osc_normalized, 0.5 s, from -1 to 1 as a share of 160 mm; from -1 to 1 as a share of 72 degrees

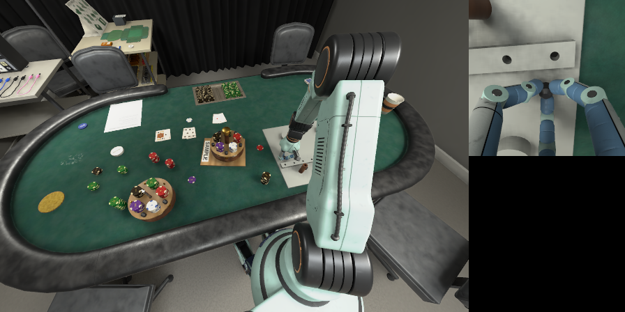R 344 -264 784, -1 0 -100, 74 68 0, 10, tips 0 -14 146, 10 6 146, -12 7 146. Base. Camera 39 179 1477, 51 -25 -83, -44 -90 0

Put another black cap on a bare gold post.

[0.000, 0.001, 0.230, 0.000, 0.000, 0.000, 1.00, 0.000, -0.032, 0.024, 0.037, 0.024, 0.044, -0.043, 0.017, 0.041, 0.000, 0.000, 0.000]
